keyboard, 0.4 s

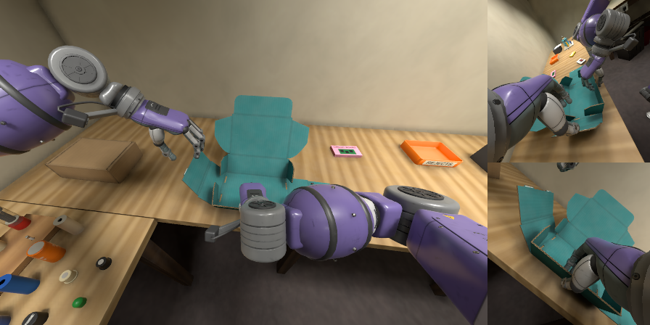R 10 424 225, 0 99 12, -2 -12 99, 16, tips 15 32 124, 21 63 126, 4 62 125, -12 63 121. L -150 281 299, 9 100 1, -99 9 -12, 44, tips 15 -17 124, 21 -76 125, 4 -76 125, -12 -77 121. Base. Head 0 46. Camera 474, 0 72 69, 100 0 0

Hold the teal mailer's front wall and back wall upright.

R> r16 s1 z14 thumb 0 -6 0 index 0 6 0 middle 0 8 0 ring 0 6 0 L> d55 f18 w3 e5 j2 x1
